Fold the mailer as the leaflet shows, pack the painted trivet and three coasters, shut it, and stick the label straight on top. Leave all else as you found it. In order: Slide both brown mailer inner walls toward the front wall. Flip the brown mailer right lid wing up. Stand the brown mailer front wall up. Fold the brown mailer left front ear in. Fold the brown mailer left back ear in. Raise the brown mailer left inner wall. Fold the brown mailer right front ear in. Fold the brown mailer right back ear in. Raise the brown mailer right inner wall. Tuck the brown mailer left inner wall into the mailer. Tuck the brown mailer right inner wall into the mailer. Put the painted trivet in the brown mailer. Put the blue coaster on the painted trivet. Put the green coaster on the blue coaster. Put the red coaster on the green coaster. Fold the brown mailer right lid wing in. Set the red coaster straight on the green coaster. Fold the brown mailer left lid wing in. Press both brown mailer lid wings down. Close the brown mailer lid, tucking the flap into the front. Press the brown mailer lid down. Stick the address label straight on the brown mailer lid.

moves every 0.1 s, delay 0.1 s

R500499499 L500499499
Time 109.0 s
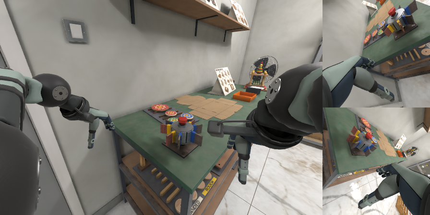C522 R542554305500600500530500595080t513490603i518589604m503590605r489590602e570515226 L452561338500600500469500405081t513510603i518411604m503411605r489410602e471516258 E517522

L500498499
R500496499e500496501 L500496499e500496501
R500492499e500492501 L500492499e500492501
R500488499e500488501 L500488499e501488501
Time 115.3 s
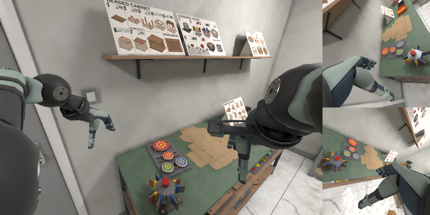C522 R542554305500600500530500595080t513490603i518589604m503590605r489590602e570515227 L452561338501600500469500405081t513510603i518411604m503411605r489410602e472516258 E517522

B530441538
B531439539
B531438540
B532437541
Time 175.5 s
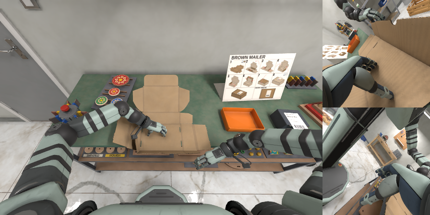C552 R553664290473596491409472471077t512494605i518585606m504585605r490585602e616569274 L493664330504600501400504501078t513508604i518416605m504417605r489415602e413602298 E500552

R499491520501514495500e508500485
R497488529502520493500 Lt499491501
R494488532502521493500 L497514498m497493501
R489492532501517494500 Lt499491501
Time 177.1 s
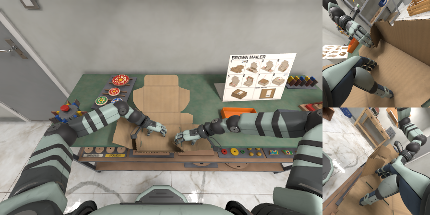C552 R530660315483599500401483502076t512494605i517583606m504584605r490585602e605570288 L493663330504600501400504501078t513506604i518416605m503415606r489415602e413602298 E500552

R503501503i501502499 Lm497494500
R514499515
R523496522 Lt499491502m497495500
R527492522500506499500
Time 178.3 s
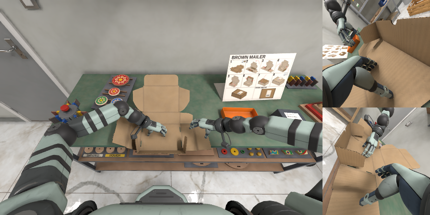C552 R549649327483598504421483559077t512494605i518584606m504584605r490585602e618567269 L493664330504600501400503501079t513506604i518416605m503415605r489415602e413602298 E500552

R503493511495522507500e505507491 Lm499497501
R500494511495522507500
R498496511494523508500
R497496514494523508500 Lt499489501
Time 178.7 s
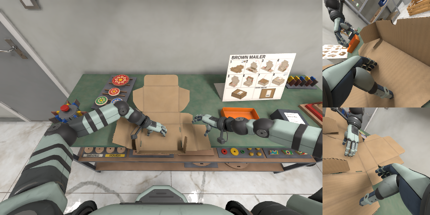C552 R551646332472596504447481583077t512494605i518584606m504584605r490585602e620569266 L493664330503600501400503501079t513507604i518416605m503415605r489415602e413602298 E500552

R496497515494522507500 Lt499489502
R496498518494522507500 Lm499498501
R496499521494523507500 Lt499488502
R497500524494524506500
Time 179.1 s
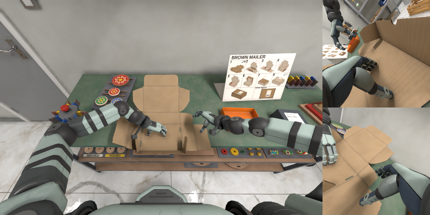C552 R549645338463593506479485597077t512494605i518584606m504584605r490585602e618569270 L493664330503600501400503501079t513507604i518416605m503415605r489415602e413602298 E500552

R496501525493524506500 Lm500498501
R493502525493524506500
R491503525493524506500
R488512520495515506500 Lt498487502
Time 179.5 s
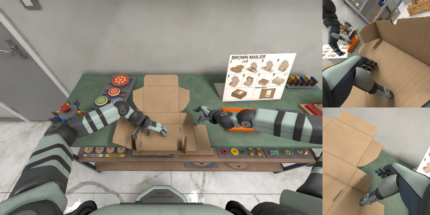C552 R547645348458590511515495599077t512494605i518584606m504584605r490585602e611566280 L493664330503600501400503501079t513507604i518416605m503415605r489415602e413602298 E500552

R486527511498498506500e489520515 Lm499499502
R488531496501487503500
R493519478503484500500 Lm499500502
R497507465504485498500
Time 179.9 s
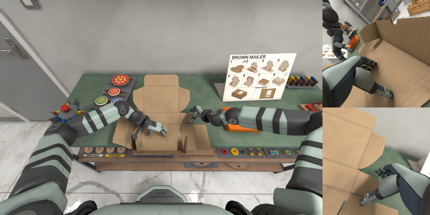C552 R542653353452587509519500598077t512494605i518584606m504584605r490585602e606571287 L493663330503600501400503501079t513506604i518416605m504414605r489415602e413602297 E500552

R498503457504485498500
R497508458504484494500m500491502r500496501 L498514498m499500501
R495513465504483489500i498494502m500485503r500493501 Lt497486502
R495515476505483485500i496486504m501483503r500494501
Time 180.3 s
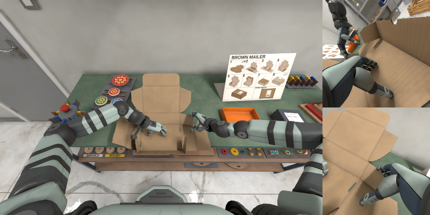C552 R541653340455589510499489599080t512494605i521596602m502596603r489588602e612573279 L493664330504600501400504501079t513507604i518416605m503415605r489415602e412602298 E500552

R497516481505483482500i496481506m502482502r500497500 Lm499500501
R499517484505482481500i496478507m503483501r500501500
R500517486504482482500i497471508m503484501
R500518488504482481500i498466509m504485501e497503505 Lm500501501
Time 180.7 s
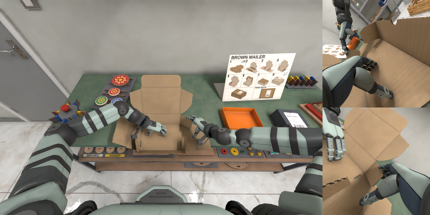C552 R542654334473595517475476594080t512494605i518602598m501588604r490583602e614573278 L493664331504600501400504501079t512507604i518416605m503415605r489415602e413602298 E500552

R501519490503482480500i499463509e496501507
R500519491503482480500i500460508e493497511 Lt499487502
R498519492503483479500i501458508m504496500e491496515
R495520494500482483500i502457506m504500500 L498515499
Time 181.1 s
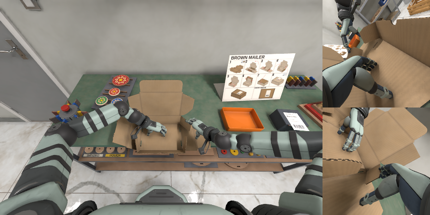C552 R542654332491595529449471581079t512495605i514598600m502575606r489585602e614574278 L493664331503600502400503500079t512507604i518416605m502415605r489415602e413602299 E500552

R492520496493480490500i503459504m503505500 Lm501502502
R488510501491479497500i500481499m503507500 Lm501502502
R487509500490478499500i499488500m504512500
R488509501491483499500i498491500m506517500
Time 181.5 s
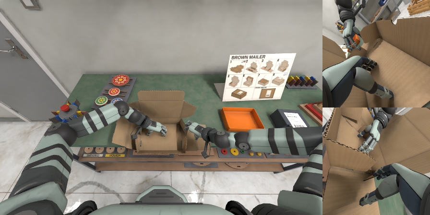C552 R539657329494596528427477564061t512495605i519569607m501569605r489585602e612572280 L493664331504600502400504501079t513507604i518416605m503415605r489415602e413602298 E500552

R493509501494490497500i496491500m508520499
Ri495491501m509523499
Ri494491501m510525498
R497509501i493490501m511526497
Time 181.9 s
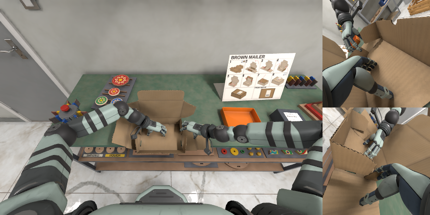C552 R536657330489597522419478554067t512495605i523578607m500571606r489585602e610570283 L493664331504600502400504501079t512507604i518416605m503416605r489415602e412602298 E500552

R496509502497497497500i492488501m512527495
R492509506495491497500i492487502m512527494
R486509512493482498500i491485502m513527493
R482510521492475498500i490481503m514527492
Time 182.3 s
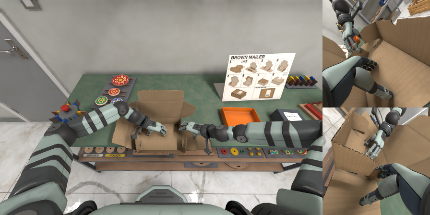C552 R535658330487597521417478551075t512495605i524588604m500577607r489585602e609570284 L493664331504600502400504500079t512507604i518416605m503416605r489415602e412602298 E500552

R481511529492471497500i489475505m513529492 Lm502501501
R482510531493468497500i489467507m513531491r501507499
R486509529493469497500i492459509m512532490r500512498
R496508513495479496500i496452510m507530489r499519497
